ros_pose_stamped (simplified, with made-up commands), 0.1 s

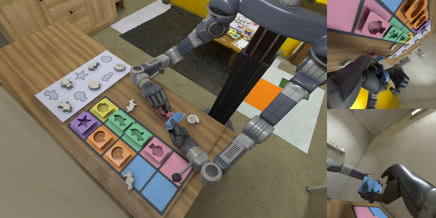R 497 -150 194, 25 87 -43, 26 36 89, 35, tips 15 13 124, 15 81 125, 6 43 72, -10 41 62, -21 39 57. L 524 -110 169, -35 -84 40, 17 37 92, 24, tips 14 -20 124, 15 -73 125, 7 -45 63, -10 -42 57, -22 -42 52. Base. Camera 819 42 783, -45 -30 -84, -63 78 6
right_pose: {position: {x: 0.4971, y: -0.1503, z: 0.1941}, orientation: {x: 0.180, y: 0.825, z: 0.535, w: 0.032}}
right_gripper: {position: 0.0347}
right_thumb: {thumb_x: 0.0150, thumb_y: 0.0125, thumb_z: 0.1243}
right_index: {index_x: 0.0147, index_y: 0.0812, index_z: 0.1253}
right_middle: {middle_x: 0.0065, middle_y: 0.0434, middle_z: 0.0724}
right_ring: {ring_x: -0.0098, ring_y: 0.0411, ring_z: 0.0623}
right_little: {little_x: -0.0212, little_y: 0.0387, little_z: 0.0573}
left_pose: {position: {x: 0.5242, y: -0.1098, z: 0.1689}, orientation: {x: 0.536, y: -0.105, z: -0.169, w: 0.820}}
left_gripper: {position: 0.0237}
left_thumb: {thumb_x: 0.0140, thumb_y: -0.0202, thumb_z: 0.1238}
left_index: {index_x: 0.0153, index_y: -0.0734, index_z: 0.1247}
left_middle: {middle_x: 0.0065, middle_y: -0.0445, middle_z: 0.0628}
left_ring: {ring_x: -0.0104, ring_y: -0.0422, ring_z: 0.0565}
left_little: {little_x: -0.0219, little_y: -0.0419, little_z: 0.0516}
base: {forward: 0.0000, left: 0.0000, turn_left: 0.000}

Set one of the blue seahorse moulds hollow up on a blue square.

right_pose: {position: {x: 0.4893, y: -0.1728, z: 0.1976}, orientation: {x: 0.220, y: 0.824, z: 0.522, w: 0.030}}
right_gripper: {position: 0.0341}
right_thumb: {thumb_x: 0.0149, thumb_y: 0.0135, thumb_z: 0.1243}
right_index: {index_x: 0.0147, index_y: 0.0807, index_z: 0.1253}
right_middle: {middle_x: 0.0065, middle_y: 0.0431, middle_z: 0.0735}
right_ring: {ring_x: -0.0098, ring_y: 0.0411, ring_z: 0.0652}
right_little: {little_x: -0.0208, little_y: 0.0392, little_z: 0.0588}
left_pose: {position: {x: 0.5272, y: -0.1004, z: 0.1646}, orientation: {x: 0.552, y: -0.130, z: -0.135, w: 0.813}}
left_gripper: {position: 0.0087}
left_thumb: {thumb_x: 0.0146, thumb_y: -0.0307, thumb_z: 0.1226}
left_index: {index_x: 0.0164, index_y: -0.0623, index_z: 0.1231}
left_middle: {middle_x: 0.0065, middle_y: -0.0445, middle_z: 0.0627}
left_ring: {ring_x: -0.0107, ring_y: -0.0424, ring_z: 0.0563}
left_little: {little_x: -0.0217, little_y: -0.0419, little_z: 0.0510}
base: {forward: 0.0000, left: -0.0002, turn_left: 0.000}
